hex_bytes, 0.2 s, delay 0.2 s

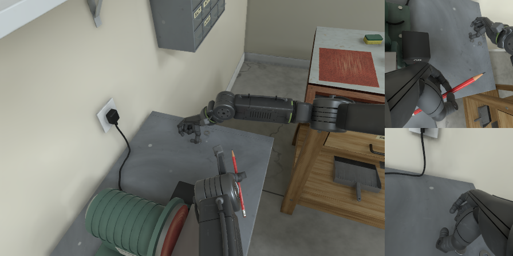R -73 686 601, -31 90 -32, -73 -1 68, 20, tips 14 17 91, 14 62 92, 6 37 62, -8 34 55, -18 33 50. L 73 559 359, 72 45 54, 65 -72 -26, 0, tips 15 -29 90, 16 -45 92, 5 -38 54, -9 -35 49, -18 -35 44. Camera 719, -6 72 69, 100 8 0

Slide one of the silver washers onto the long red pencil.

7867D58007FC7D4824C0D800800800800800800800800800800800800800800800800800800800800800FE2800800800800800800800800800800800800800800800
